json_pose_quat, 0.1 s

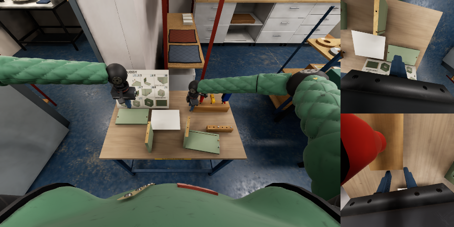R 763 -161 56, 0 0 -100, -98 -19 0, 34. L 589 228 293, 0 0 -100, 4 100 0, 0. Base. Head 0 54. Camera 139 2 858, 57 0 -82, 0 -100 0
{"right": {"position": [0.763, -0.161, 0.056], "rotation": [0.001, -0.772, 0.636, -0.002], "gripper": 0.034}, "left": {"position": [0.589, 0.228, 0.293], "rotation": [0.000, -0.019, -1.000, 0.001], "gripper": 0.000}, "base": [0.000, 0.000, 0.000], "head": [0.000, 0.950]}

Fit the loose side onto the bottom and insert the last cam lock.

{"right": {"position": [0.763, -0.161, 0.053]}}
